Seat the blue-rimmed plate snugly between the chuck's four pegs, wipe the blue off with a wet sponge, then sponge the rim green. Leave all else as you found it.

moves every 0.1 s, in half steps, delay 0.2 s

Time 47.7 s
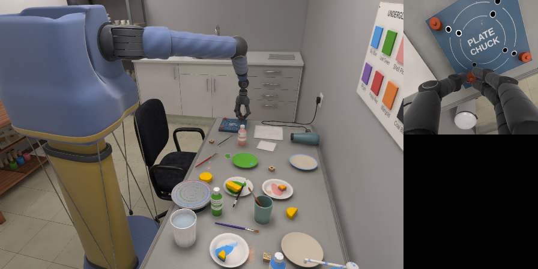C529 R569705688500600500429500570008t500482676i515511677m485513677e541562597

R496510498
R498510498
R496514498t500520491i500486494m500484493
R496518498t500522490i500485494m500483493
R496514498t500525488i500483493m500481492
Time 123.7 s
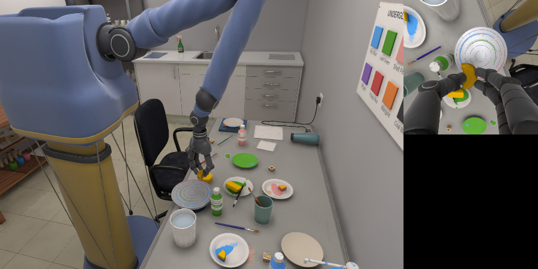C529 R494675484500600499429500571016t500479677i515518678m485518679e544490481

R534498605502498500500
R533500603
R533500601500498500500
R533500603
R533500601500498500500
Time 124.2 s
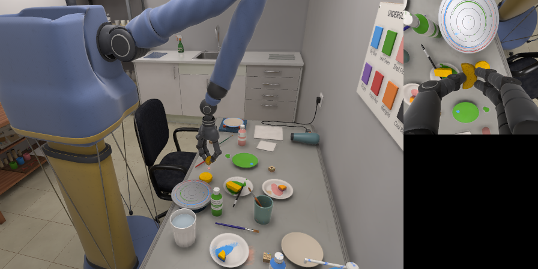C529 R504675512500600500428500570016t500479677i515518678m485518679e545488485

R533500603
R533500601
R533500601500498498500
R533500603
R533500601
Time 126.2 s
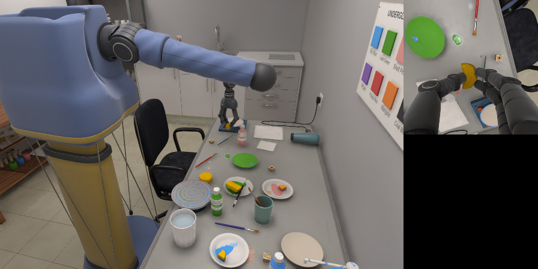C529 R536678608500600500425500566016t500479677i515518678m485518679e556575503

R517508557e503510552
R520512568e502514564
R525516582502498498500e501516572
R528518592e496524585
R531516598500498498500e492524591
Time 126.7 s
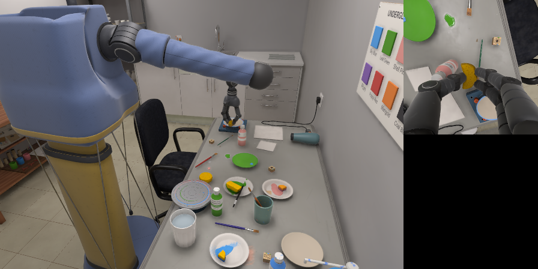C529 R542682625499600499424500565016t500479677i515518678m485518679e557578519

R533518599e489522595
R533518601502498498500e485522596
R531518598e480524592
R531518596502498498500e478518594
R531520598e479496606
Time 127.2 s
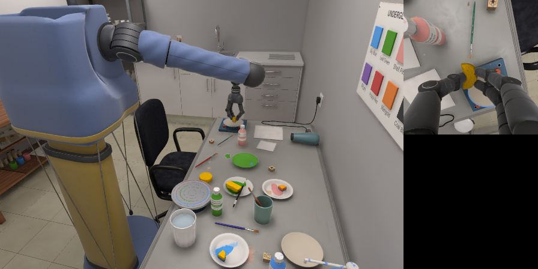C529 R551687652499600499423500564016t500479677i515518678m485518679e554584544

R531520598e480474610
R531520600e476460615
R531520596502498498500e466468617
R524526570e464496592
R511536533e472516551
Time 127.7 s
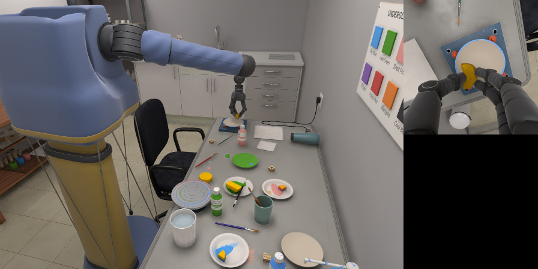C529 R559694679499600499422500563016t500479677i515518678m485518679e548580573

R503532506
hold
hold
hold
hold
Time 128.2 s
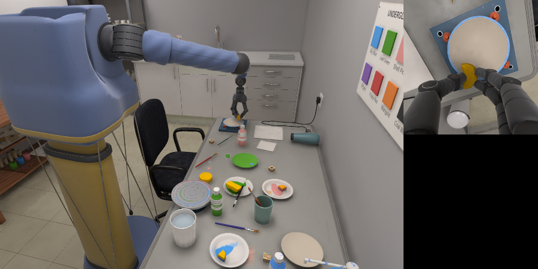C529 R562700686500600500422500563016t500479677i515518678m485518679e543580585

hold
hold
hold
hold
hold
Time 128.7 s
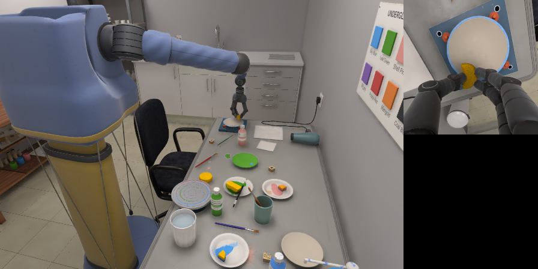C529 R562700687500600500422500563016t500479677i515518678m485518679e543580585

R496496496
R494494497
hold
hold
hold
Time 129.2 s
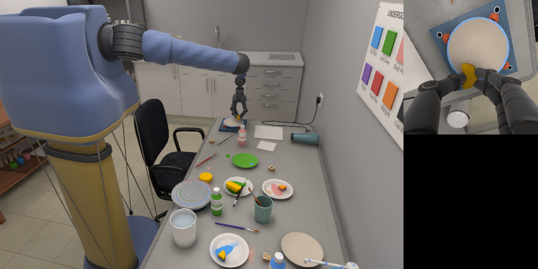C529 R562700686500600500422500563016t500479677i515518678m485518679e543580584

R496508496
R500518498
R532512519
R562498539
R547484530500494498500
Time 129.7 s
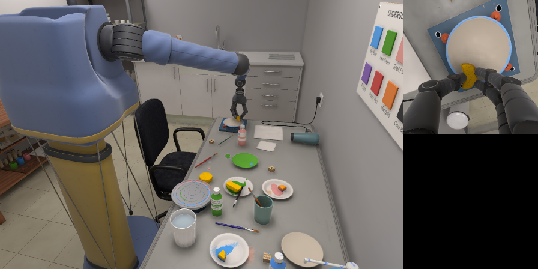C529 R563703686500600499422500563016t500479677i515518678m485518679e542581585

R507478507500488498500
R455478486502480498500
R417490475502474500500
R434506480500476500500
R478516500500484500500
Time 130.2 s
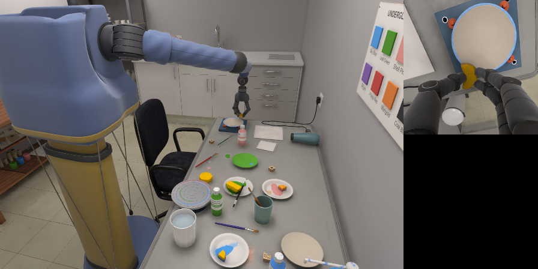C529 R564700690500600500415500553016t500479677i515518678m485518679e540579590

R523516534
R549504556500496502500e449496597
R534484541500494500500e465478575
R505472510500490498500e492476525
R461476473502480498500e525484470
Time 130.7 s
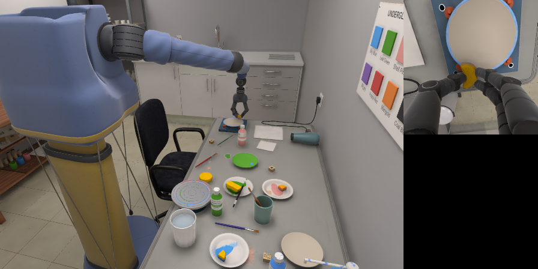C529 R565703696499600500410499543016t500479677i515518678m485518679e536580596

R428488456502474498500
R440506463500476500500
R475518490500484502500
R509516535500492502500
R530504570
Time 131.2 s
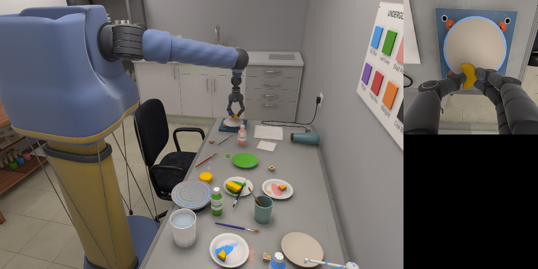C529 R556701690501600500404500526016t500479677i515518678m485518679e542576589

R523486556500494500500
R505474516500490498500
R473476466500482498500
R442488437502474500500
R449506446502476500500
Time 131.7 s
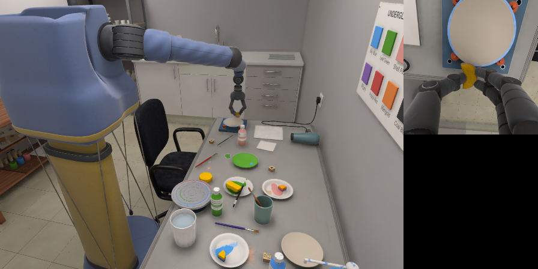C529 R560700700500600500402500519016t500479677i515518678m485518679e535576601

R476518478500482500500
R497516534
R509504578
R508488566500494500500
R500476522500490500500
